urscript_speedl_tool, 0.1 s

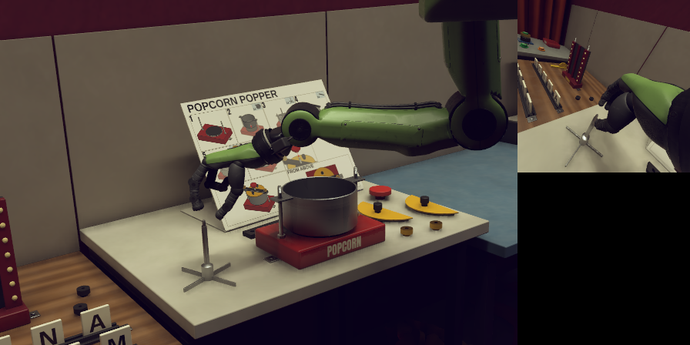R -106 391 1126, -37 92 -10, -88 -31 35, 28, tips 15 26 124, 23 68 125, 6 69 125, -10 40 66. Base. Camera 528, -1 28 96, 100 5 0

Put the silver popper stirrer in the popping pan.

speedl(in_tool([0.009, 0.027, 0.001, 0.43, -0.36, -0.37]), a=5)
rq_move(180)
set_thumb([0.000, 0.000, 0.000])
set_index([0.000, 0.000, 0.000])
set_middle([0.000, 0.000, 0.000])
set_ring([0.000, 0.000, 0.000])
set_base([0.000, 0.000, 0.00])
